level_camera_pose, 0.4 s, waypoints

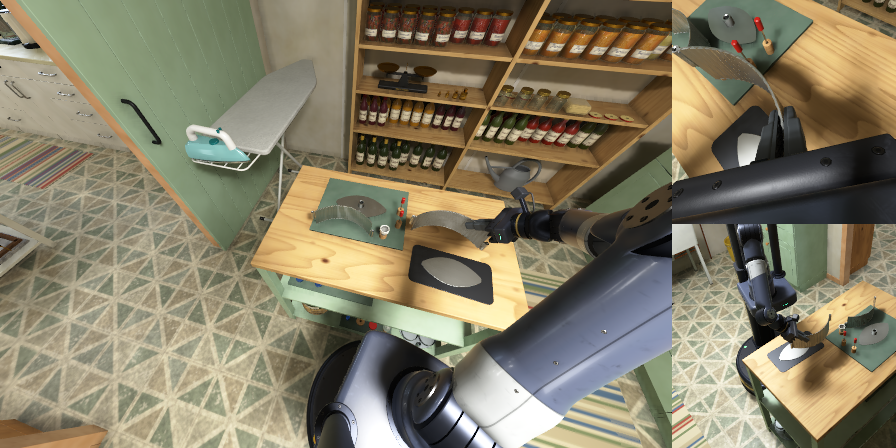R 417 560 403, -44 72 54, 76 -2 65, 4. Base. Camera 1524, 0 81 59, 100 0 0
R604640351456572554576498565004 B500500500

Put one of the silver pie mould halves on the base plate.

R615654337456572554576498564000
